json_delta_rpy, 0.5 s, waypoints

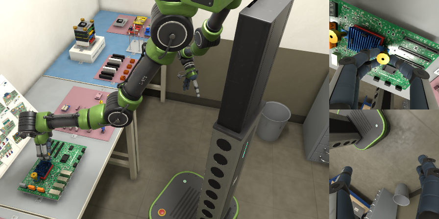R 293 -378 799, -26 18 -95, 83 -46 -31, 126, tips 0 -75 146, 12 74 147, -12 74 147. L 517 488 939, -11 13 -99, 58 -80 -16, 15, tips 0 17 145, 12 -16 146, -12 -14 146. Base. Camera -332 883 2000, 39 -60 -70, -83 -56 2

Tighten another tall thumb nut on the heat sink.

{"right": {"position": {"x": 0.0, "y": 0.2, "z": 0.1}, "index": {"index_x": 0.0, "index_y": -0.1, "index_z": 0.0}, "middle": {"middle_x": 0.0, "middle_y": -0.1, "middle_z": 0.0}}, "left": {"position": {"x": -2.0, "y": 0.8, "z": 0.6}, "rotation": {"roll": 0.1, "pitch": -0.2, "yaw": -69.7}, "grip": 0.00, "thumb": {"thumb_x": 0.0, "thumb_y": -24.0, "thumb_z": -11.7}, "index": {"index_x": 0.0, "index_y": 21.7, "index_z": -8.9}, "middle": {"middle_x": 0.0, "middle_y": 18.0, "middle_z": -7.6}}}
